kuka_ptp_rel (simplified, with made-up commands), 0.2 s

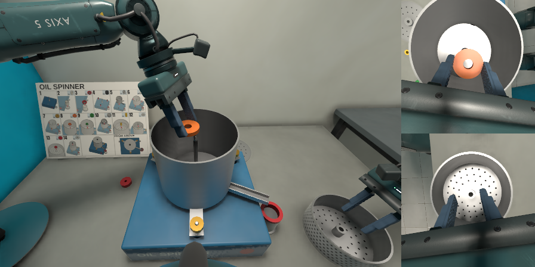R joints 82 101 -91 118 -69 79 -87, 284 -386 97, -7 40 -92, 99 17 0, 41. L joints 116 28 -96 95 -52 79 -45, 417 18 287, -12 -34 -93, -94 35 0, 49. Torso joints 275. Base. Head -2 38. Camera 116 -3 496, 79 -3 -62, -3 -100 0

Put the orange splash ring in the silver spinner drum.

R: PTP_REL {A1 0.01, A2 -0.01, A3 0.02, A4 0.03, A5 -0.01, A6 0.01, A7 0.05}
L: PTP_REL {A1 -0.15, A2 -1.46, A3 0.17, A4 -0.01, A5 -0.22, A6 -0.82, A7 1.24}
L: GRIP(43.0)
